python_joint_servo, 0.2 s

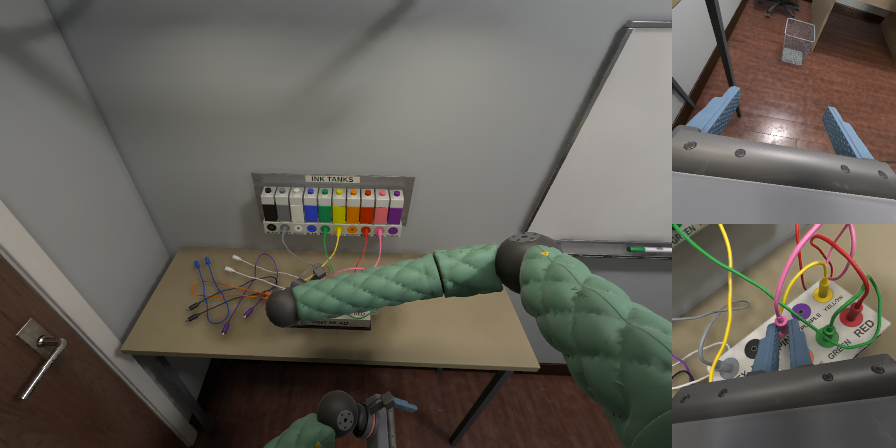R joints 67 14 -108 100 18 -105 125, 710 52 944, 70 -41 -58, -50 -87 1, 13. L joints -3 18 -47 109 -123 51 -58, 403 -167 813, 0 -87 -50, -100 0 0, 99. Torso joints 905. Base. Camera 146 4 1674, 76 3 -65, 4 -100 0
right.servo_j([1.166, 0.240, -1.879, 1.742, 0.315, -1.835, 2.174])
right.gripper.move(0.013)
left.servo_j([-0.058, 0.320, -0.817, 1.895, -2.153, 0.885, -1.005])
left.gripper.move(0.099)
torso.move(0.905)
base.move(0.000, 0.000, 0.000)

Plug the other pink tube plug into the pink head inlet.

right.servo_j([1.161, 0.234, -1.873, 1.704, 0.303, -1.802, 2.167])
right.gripper.move(0.000)
